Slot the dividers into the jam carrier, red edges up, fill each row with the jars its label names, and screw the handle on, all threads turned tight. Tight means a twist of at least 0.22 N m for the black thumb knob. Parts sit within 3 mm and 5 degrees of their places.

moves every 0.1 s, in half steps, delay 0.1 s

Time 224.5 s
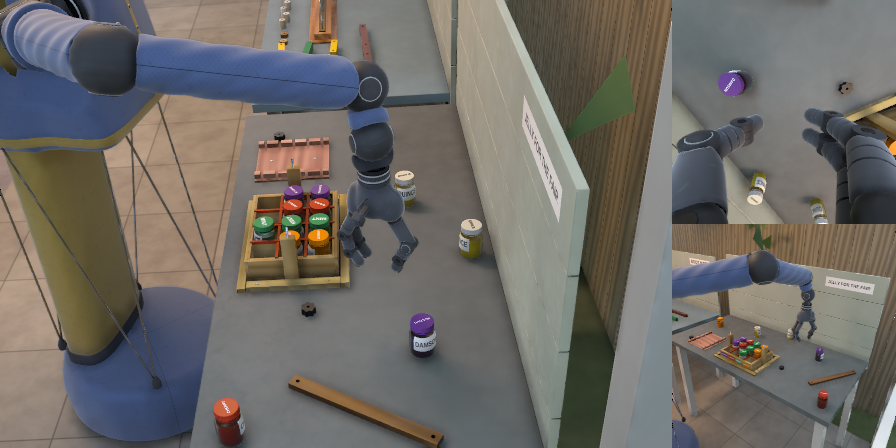C535 R509752572501600501414500551052t500462676i515536678m485536678e402637569

R564526431497500501500
R557538436
R540548457496500500500
R521548479
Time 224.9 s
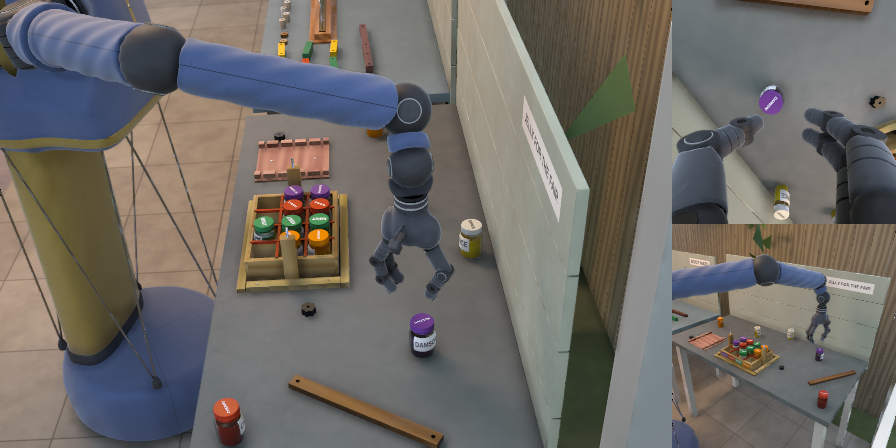C535 R523757556499600501414499551052t500462676i515536678m485536678e419645580

R506536492
R499520497
R499506502
hold
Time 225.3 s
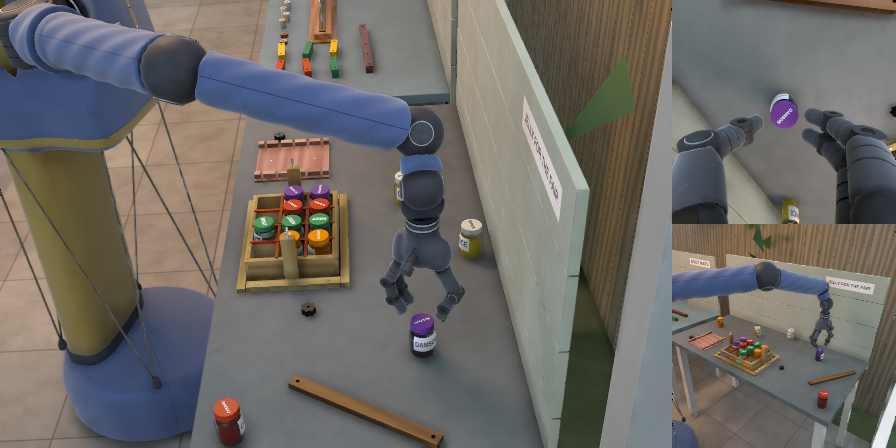C535 R526765553499600499414500551052t500462676i515536678m485536678e424650583

hold
hold
R499510502
R498524504
